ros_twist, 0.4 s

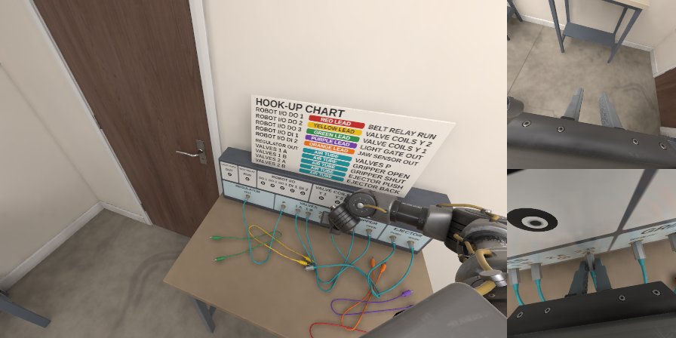R 470 -507 917, 37 -33 -87, -67 -74 0, 14. L 119 644 1042, 47 50 -73, 73 -68 0, 30. Base. Head -21 40. Camera 129 -31 1626, 71 -28 -64, -36 -93 0

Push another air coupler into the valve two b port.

right_twist: {linear: {x: 0.015, y: -0.014, z: -0.001}, angular: {x: 0.00, y: 0.00, z: 0.00}}
right_gripper: {position: 0.000}
left_twist: {linear: {x: 0.000, y: 0.000, z: 0.000}, angular: {x: 0.00, y: 0.00, z: 0.00}}
left_gripper: {position: 0.030}
cmd_vel: {linear: {x: 0.000, y: 0.000}, angular: {z: 0.000}}
head: {pan: 0.00, tilt: 0.00}
